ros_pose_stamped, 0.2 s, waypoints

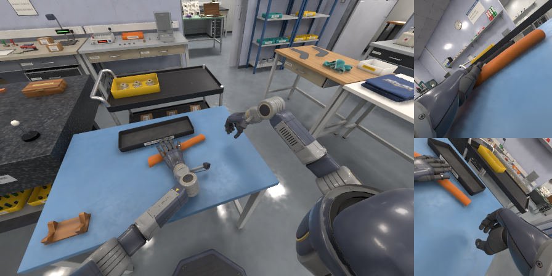R 557 -285 887, 4 3 -100, 91 42 5, 23, tips 15 28 124, 21 66 125, 4 66 125, -13 66 122, -28 68 109. L 591 1 767, 59 15 -79, -76 -21 -61, 28, tips 55 -104 74, 26 -143 98, 4 -152 104, -18 -144 97, -40 -123 84. Base. Camera 110 -25 1377, 67 -20 -72, -29 -96 0
right_pose: {position: {x: 0.5570, y: -0.2848, z: 0.8872}, orientation: {x: 0.539, y: 0.842, z: 0.023, w: 0.010}}
right_gripper: {position: 0.0227}
right_thumb: {thumb_x: 0.0148, thumb_y: 0.0281, thumb_z: 0.1243}
right_index: {index_x: 0.0208, index_y: 0.0658, index_z: 0.1251}
right_middle: {middle_x: 0.0040, middle_y: 0.0656, middle_z: 0.1251}
right_ring: {ring_x: -0.0125, ring_y: 0.0658, ring_z: 0.1217}
right_little: {little_x: -0.0277, little_y: 0.0678, little_z: 0.1093}
left_pose: {position: {x: 0.5912, y: 0.0012, z: 0.7674}, orientation: {x: -0.751, y: 0.576, z: -0.200, w: 0.255}}
left_gripper: {position: 0.0281}
left_thumb: {thumb_x: 0.0555, thumb_y: -0.1042, thumb_z: 0.0741}
left_index: {index_x: 0.0265, index_y: -0.1426, index_z: 0.0983}
left_middle: {middle_x: 0.0044, middle_y: -0.1520, middle_z: 0.1040}
left_ring: {ring_x: -0.0176, ring_y: -0.1445, ring_z: 0.0973}
left_little: {little_x: -0.0401, little_y: -0.1227, little_z: 0.0839}
base: {forward: 0.0000, left: 0.0000, turn_left: 0.000}

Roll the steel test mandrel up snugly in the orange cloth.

right_gripper: {position: 0.0225}
right_thumb: {thumb_x: 0.0147, thumb_y: 0.0278, thumb_z: 0.1240}
right_index: {index_x: 0.0209, index_y: 0.0658, index_z: 0.1250}
right_middle: {middle_x: 0.0037, middle_y: 0.0658, middle_z: 0.1251}
right_ring: {ring_x: -0.0127, ring_y: 0.0658, ring_z: 0.1219}
right_little: {little_x: -0.0277, little_y: 0.0679, little_z: 0.1093}
left_pose: {position: {x: 0.5903, y: 0.0034, z: 0.7820}, orientation: {x: -0.751, y: 0.579, z: -0.195, w: 0.251}}
left_gripper: {position: 0.0289}
left_thumb: {thumb_x: 0.0567, thumb_y: -0.1031, thumb_z: 0.0755}
left_index: {index_x: 0.0265, index_y: -0.1436, index_z: 0.0963}
left_middle: {middle_x: 0.0044, middle_y: -0.1539, middle_z: 0.1011}
left_ring: {ring_x: -0.0176, ring_y: -0.1441, ring_z: 0.0979}
left_little: {little_x: -0.0399, little_y: -0.1230, little_z: 0.0852}
